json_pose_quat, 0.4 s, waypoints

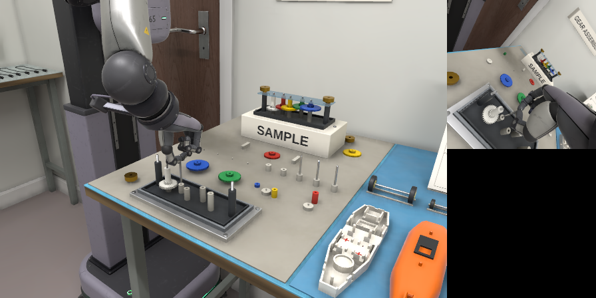R 428 -247 71, -1 5 -100, -1 100 5, 0, tips 15 33 90, 16 45 91, 6 38 52, -8 36 47. Base. Camera 822 -649 342, -55 73 -40, 80 60 0
{"arm": {"position": [0.428, -0.247, 0.071], "rotation": [0.005, 0.004, -1.000, -0.025], "gripper": 0.000, "thumb": [0.015, 0.033, 0.090], "index": [0.016, 0.045, 0.091], "middle": [0.006, 0.038, 0.052], "ring": [-0.008, 0.036, 0.047]}, "base": [0.000, 0.000, 0.000]}

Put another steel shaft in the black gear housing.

{"arm": {"position": [0.428, -0.247, 0.065], "rotation": [0.003, 0.004, -1.000, -0.018], "thumb": [0.015, 0.037, 0.089], "index": [0.017, 0.042, 0.089]}}
